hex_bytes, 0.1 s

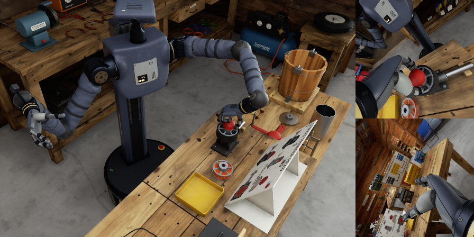R -419 802 811, 97 -3 -25, -23 25 -94, 96, tips 15 -12 123, 21 106 124, 4 106 125, -13 107 122, -28 104 102. L 260 972 1038, -1 100 -1, 85 0 -52, 59, tips 15 -10 124, 24 -84 125, 7 -84 126, -10 -39 65, -21 -38 58. Base. Camera 1971, 2 67 74, 100 -3 0

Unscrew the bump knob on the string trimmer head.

8008008008008008000008008008008008008008008008008008008008008008007FB8018047F47E2A8E62D8008008008008008008008008008017ED808800800800800800800
